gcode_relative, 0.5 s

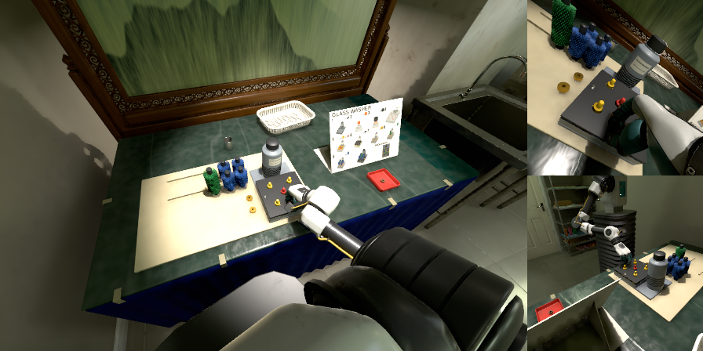R 359 -362 73, 8 7 -99, 97 -22 6, 10, tips 16 35 123, 23 61 126, 6 59 124, -10 43 56, -22 42 51. Base. Head -32 49. Camera 62 -46 745, 55 -34 -76, -52 -85 0

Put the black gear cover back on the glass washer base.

G91 G1 X-0.3 Y0.5 Z-9.0 A0.0 B0.0 C0.0 S0.5
M100 (thumb) -1.9 -11.1 5.9
M100 (index) 1.1 6.6 3.1
M100 (middle) 0.0 6.1 2.9
